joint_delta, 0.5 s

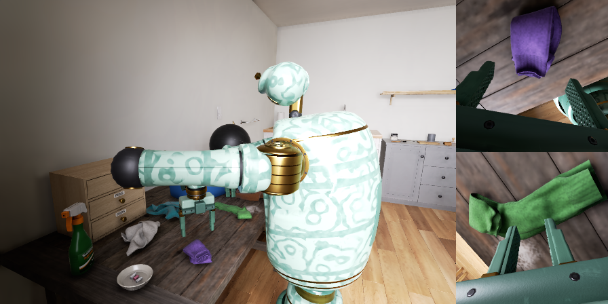R joints 78 63 -82 96 125 -99 -4, 453 -331 77, -19 20 -96, 89 -39 -25, 33. L joints 102 31 -108 123 109 -89 77, 381 99 111, -1 -1 -100, -66 -75 1, 90. Torso joints 277. Base. Camera -47 774 539, 41 -89 -19, -91 -42 0

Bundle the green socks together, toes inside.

R528442481502365497429503 L499500500499499500499500 B500500500
